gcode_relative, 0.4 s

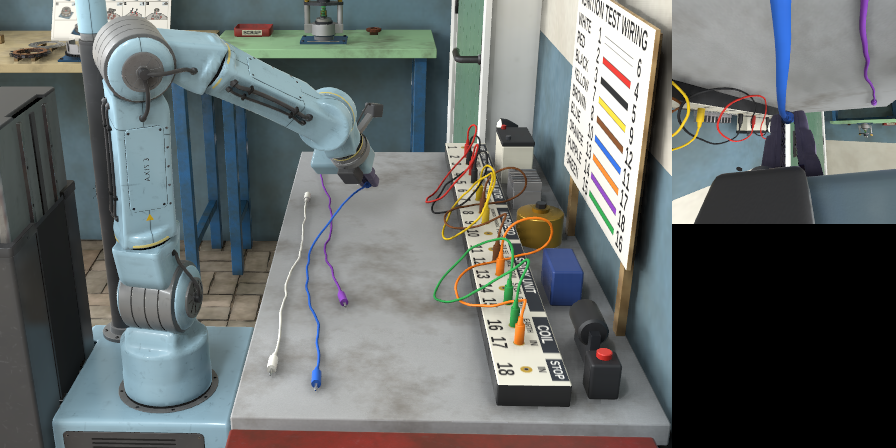R 400 192 68, 36 58 -73, -91 38 -15, 10. Base. Camera 412 -1302 597, -5 92 -38, 100 4 -1

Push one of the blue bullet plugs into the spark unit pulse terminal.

G91 G1 X10.8 Y-23.3 Z34.6 A-11.4 B-4.8 C11.4 S0.0
